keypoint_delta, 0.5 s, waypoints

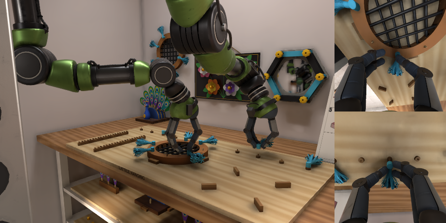R 295 251 832, -2 100 2, -76 -3 65, 6, tips 0 -12 145, 12 12 147, -12 10 147. L 45 241 788, -3 100 -1, 93 3 36, 22, tips 0 21 145, 12 -19 147, -12 -19 147. Base. Camera 1048, 0 17 99, 100 2 0

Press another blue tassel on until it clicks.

R500500500495500504504500496t500509496i500492497m500493497 L499518500496500498504500502t500499501i500500500m500500500
